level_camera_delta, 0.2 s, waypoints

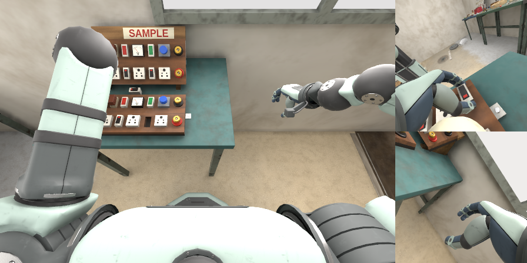R 275 471 332, 0 100 0, -17 0 98, 49, tips 12 8 104, 20 70 105, 5 70 105, -8 34 55. L -391 525 315, -38 92 -4, -4 2 100, 38, tips 15 -14 104, 20 -65 105, 6 -65 105, -9 -36 47. Base. Head 0 63. Camera 572, 0 89 45, 100 0 0

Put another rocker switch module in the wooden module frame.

R499500501501501500501t500500500i500500500m500500500r500500500 L501509500501501500485t501460484i497522494m498520494r500500500 B500500500 E499500
